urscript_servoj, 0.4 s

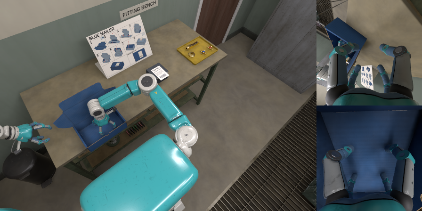R joints 99 29 -88 89 99 -76 -57, 450 -27 855, -1 1 -100, -70 71 1, 90, tips 0 -52 123, 52 0 123, 0 51 123, -55 0 123. L joints 85 66 -70 78 -49 77 108, 536 239 978, -4 -61 -79, 14 78 -60, 65, tips 0 39 123, 39 0 123, 0 -39 123, -39 0 123. Torso joints 355. Base. Camera -71 19 1820, 39 -35 -85, -62 -78 3
servoj([1.7253, 0.5143, -1.5368, 1.5566, 1.7323, -1.3275, -0.9940]) # right
rq_move(74) # right
set_thumb([0.000, -0.052, 0.123]) # right
set_index([0.052, 0.000, 0.123]) # right
set_middle([0.000, 0.051, 0.123]) # right
set_ring([-0.055, 0.000, 0.123]) # right
servoj([1.4795, 1.1537, -1.2246, 1.3620, -0.8631, 1.3470, 1.8906]) # left
rq_move(123) # left
set_thumb([0.000, 0.039, 0.123]) # left
set_index([0.039, 0.000, 0.123]) # left
set_middle([0.000, -0.039, 0.123]) # left
set_ring([-0.039, 0.000, 0.123]) # left
set_torso([0.355])
set_base([0.000, 0.000, 0.0000])

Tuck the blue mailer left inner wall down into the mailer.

servoj([1.7073, 0.5200, -1.5496, 1.5737, 1.7096, -1.3024, -0.9856]) # right
rq_move(68) # right
set_thumb([0.000, -0.053, 0.123]) # right
set_index([0.056, 0.000, 0.123]) # right
set_middle([0.000, 0.053, 0.123]) # right
set_ring([-0.050, 0.000, 0.123]) # right
servoj([1.4779, 0.9587, -1.2105, 1.0645, -0.8000, 1.3187, 1.9125]) # left
set_middle([0.000, -0.040, 0.123]) # left
set_ring([-0.040, 0.000, 0.123]) # left
set_base([0.000, 0.000, -0.0001])
